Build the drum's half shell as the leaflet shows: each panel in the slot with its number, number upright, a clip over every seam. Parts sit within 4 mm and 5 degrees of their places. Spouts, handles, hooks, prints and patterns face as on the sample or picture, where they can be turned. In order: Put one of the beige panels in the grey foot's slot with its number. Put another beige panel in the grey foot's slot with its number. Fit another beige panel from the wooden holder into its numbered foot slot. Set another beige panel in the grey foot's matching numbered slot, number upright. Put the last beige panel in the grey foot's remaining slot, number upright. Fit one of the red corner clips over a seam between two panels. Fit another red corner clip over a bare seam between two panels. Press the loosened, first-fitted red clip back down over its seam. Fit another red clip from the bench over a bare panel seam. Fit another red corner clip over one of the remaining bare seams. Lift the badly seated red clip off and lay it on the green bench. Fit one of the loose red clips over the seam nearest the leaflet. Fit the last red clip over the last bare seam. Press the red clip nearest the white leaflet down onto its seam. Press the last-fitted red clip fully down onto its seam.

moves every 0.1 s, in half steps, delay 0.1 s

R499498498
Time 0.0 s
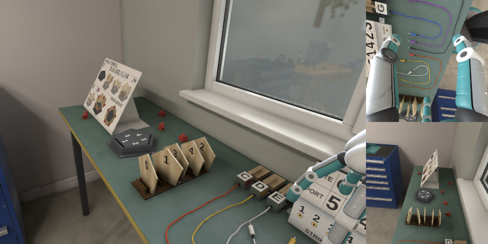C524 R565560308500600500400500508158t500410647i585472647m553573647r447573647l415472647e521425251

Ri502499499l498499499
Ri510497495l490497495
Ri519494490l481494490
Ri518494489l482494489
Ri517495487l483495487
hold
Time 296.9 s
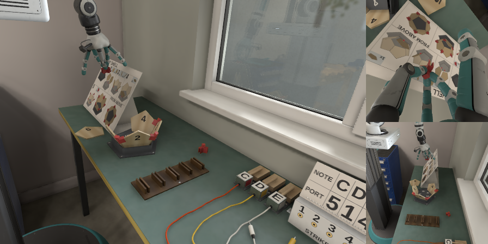C524 R411550519515595526471479593006t500487645i595469643m506509646r494509645l411471645e392393474

R508480541508524514500
R506482534506520513500
R509484533504520512500i497501501m487477481
R508484535504520512500
R510482551502530518500
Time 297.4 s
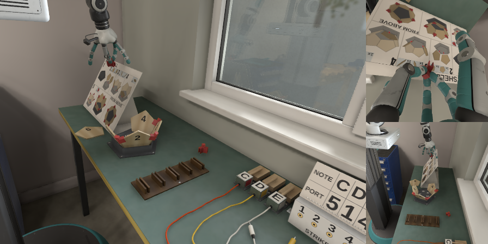C524 R414545532508595529497472596006t500487645i590471645m506509646r494508645l411471645e394392473

R516476575496546528500
R520478589488554538500
R517486586480554542500
R512498571472548539500
R508510552464540533500
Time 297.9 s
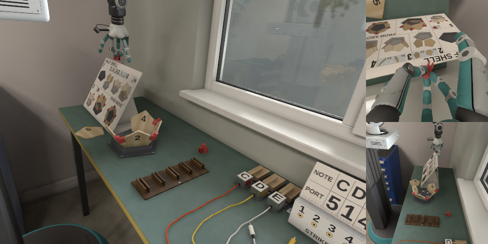C524 R417541553489598517545490588006t500487645i589471645m506509646r494508645l411471645e399400479

R503518537461530528500
R499520525464522521500
R497522514471516515500
R492526505479510509500
R491526496490506505500t500525482m488476480
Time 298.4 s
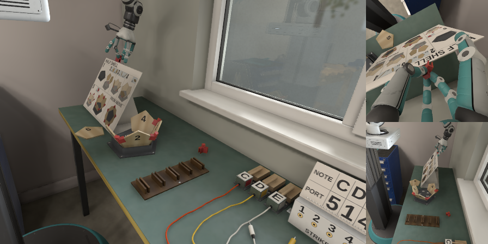C524 R418546561470595490564528572006t500488645i589471645m506509646r494509645l411471645e405421492

R492520493t500523484m487475479r511479484
R492514493500500500500t500521486m488473478r511477483
hold
hold
R506484502
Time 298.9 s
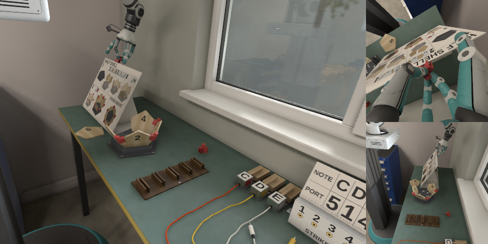C524 R417548561469594487564531570007t500490643i589471645m505511647r495511646l411471645e406427494

R523464507
R556484494507504498500
R585520473512508496500t500525483m487476480r510480485
R598548456515510495500
R600562452513512494500
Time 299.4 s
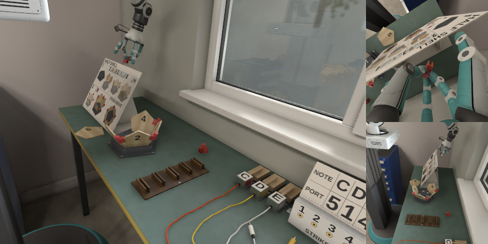C524 R431548559470595493568526569005t500487646i589471645m506508645r495508645l411471645e411426491

R598568450512512492500
R598568450512512490500
R594568444511512489500
R592568439508512490500
R580568430505514493500
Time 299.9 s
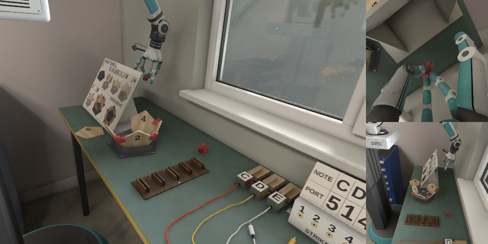C524 R459567546477597506577515563005t500487646i589471645m506508645r495508645l411471645e426434485

R569570421501518496500
R559572413500518494500
R552572409502518488500t500526481m488476480r509481485
R547574405504518484500
R547574405503516482500
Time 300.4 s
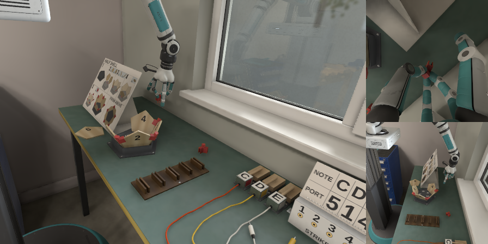C524 R477588523485598512587507549005t500487646i589471645m506508645r494508645l411471645e439444476

R546574406502516479500
R543572409502514477500
R536562422502510479500
R527546440500508483500
R515524467500506489500
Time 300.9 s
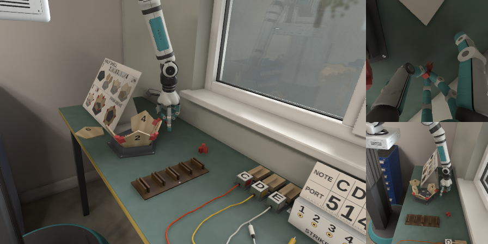C524 R489607500505599514592490538005t500487646i589471645m506508645r494508645l411471645e448453467

R502508488
hold
Rm489476480r508481486
hold
hold
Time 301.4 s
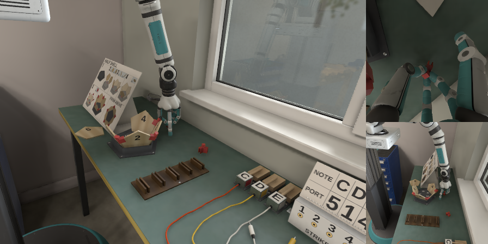C524 R490610498508599514592487536005t500487646i589471645m506508645r494508645l411471645e449455465

R498496499
hold
hold
hold
R502500501495500509500
R503504503488500519500
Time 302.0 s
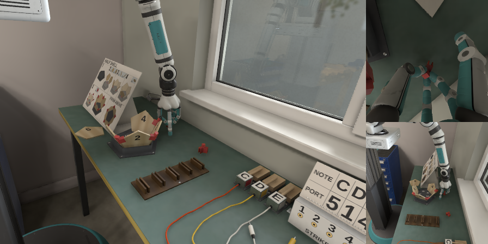C524 R490609498507599514592489536005t500487646i589471645m506508645r494508645l411471645e449455466

R503506503480498520500
R504506501473498515500
R504506501476498508500
R502508501480498503500
R500512500
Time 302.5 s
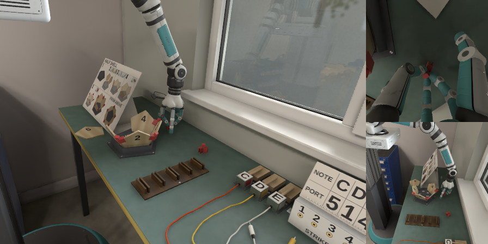C524 R491611499493600493592509538005t500487646i589471645m506508645r494508645l411471645e447464468

R498514499
R499510497500500500500
hold
Rm489475480r507481487
hold
Rt500521487m490482486r506486491
Rt500507496m497493496r502495497
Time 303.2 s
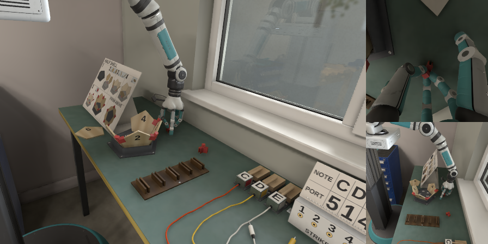C524 R491614499493599490592510538005t500487646i589471645m506508645r494508645l411471645e446470469

Rt500499500m501500500r500500499
Rm501500500r500500499
Rt500500499m501500499r500500499
Rt500500499m500500499r499501500
Rt500498499m502502499r498502500
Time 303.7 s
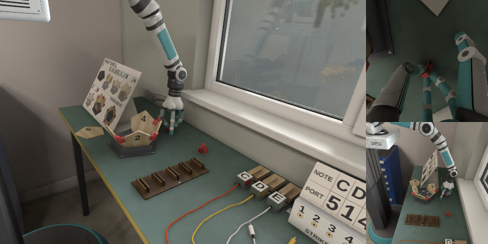C524 R491614499493599490592510538010t500484647i589471645m507509646r493509645l411471645e446470469

Rt500494500i508497496m505507500r495507501l492498496
Rt500492500i515495491m505507501r495507501l487496492
Rt500496500i516495490m504506501r496506501l482494488
Ri513496491m502503501l486495490
Ri510497492l490497493
